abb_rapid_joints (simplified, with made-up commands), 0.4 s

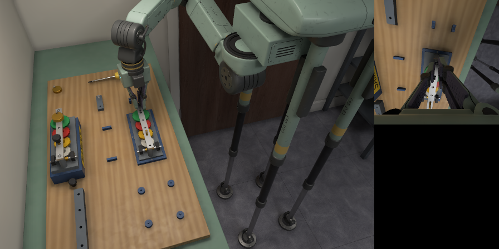R joints 85 109 -70 132 -63 91 134, 543 -74 94, 0 1 -100, -99 -11 0, 7. Torso joints 619. Base. Camera 634 658 791, -22 -63 -74, -95 33 1
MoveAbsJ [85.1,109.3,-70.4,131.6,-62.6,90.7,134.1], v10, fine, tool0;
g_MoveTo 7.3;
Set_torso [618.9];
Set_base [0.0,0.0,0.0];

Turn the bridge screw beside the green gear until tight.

MoveAbsJ [85.6,111.8,-71.5,131.3,-61.8,88.3,164.8], v30, fine, tool0;
g_MoveTo 0.0;
Set_base [-0.1,-0.1,0.0];
